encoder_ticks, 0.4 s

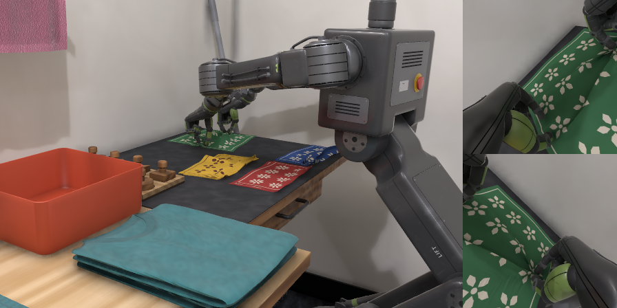R joints 72 27 -80 52 73 -42 5, 689 -187 773, 3 2 -100, 93 36 4, 0, tips 16 37 121, 17 53 122, 7 44 67, -9 40 60, -21 39 54. L joints 79 6 -98 59 -131 58 -111, 644 -2 776, 2 0 -100, -100 0 -2, 15, tips 15 -20 124, 17 -56 123, 7 -44 71, -10 -40 64, -21 -39 58. Torso joints 343. Base. Camera -536 1182 1201, 63 -72 -27, -75 -66 2
2865,2353,1142,2639,2879,1566,2103,0,16,37,121,17,53,122,7,44,67,-9,40,60,-21,39,54,2947,2120,935,2722,552,2703,786,15,15,-20,124,17,-56,123,7,-44,71,-10,-40,64,-21,-39,58,343,0,0,2048

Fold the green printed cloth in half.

2864,2353,1143,2639,2878,1566,2103,1,15,34,123,16,55,124,7,45,65,-10,42,58,-21,41,53,2947,2120,934,2722,550,2703,787,9,15,-29,124,16,-58,125,6,-44,74,-10,-40,66,-21,-39,60,343,0,0,2048
